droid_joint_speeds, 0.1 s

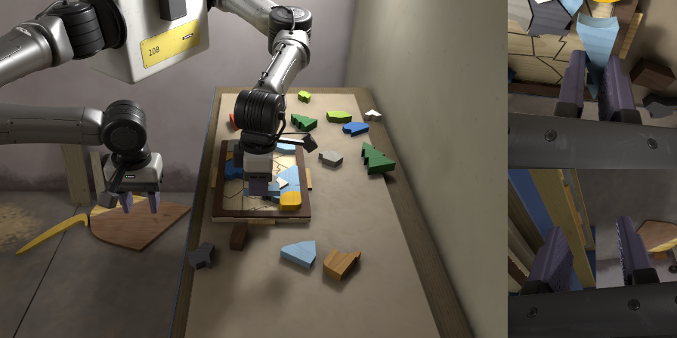R joints 99 81 -110 130 -96 80 -77, 361 -380 84, 0 0 -100, -81 -58 0, 42. L joints 86 -17 -94 55 89 -86 107, 516 -206 86, 0 0 -100, 57 -82 0, 16. Torso joints 415. Base. Camera 915 -759 653, -47 64 -61, 80 60 0

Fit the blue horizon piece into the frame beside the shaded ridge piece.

[0.00, 0.01, 0.00, 0.00, 0.00, 0.01, -0.01, 0.55, -0.07, -0.05, -0.03, -0.10, -0.04, 0.05, -0.04, 0.89, 0.000, 0.000, 0.000, 0.00]
